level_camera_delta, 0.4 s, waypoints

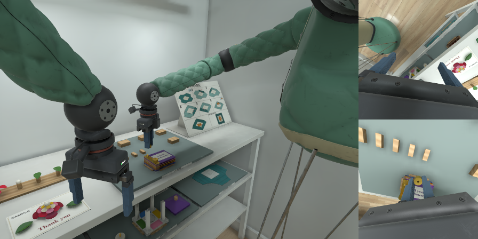R -115 363 778, 0 100 1, 30 -1 95, 20. L -154 306 360, 0 100 0, -96 0 27, 110. Base. Camera 442, 1 31 95, 100 -3 0

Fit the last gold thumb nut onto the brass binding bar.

R501502452499437500489 L500500499500500500500
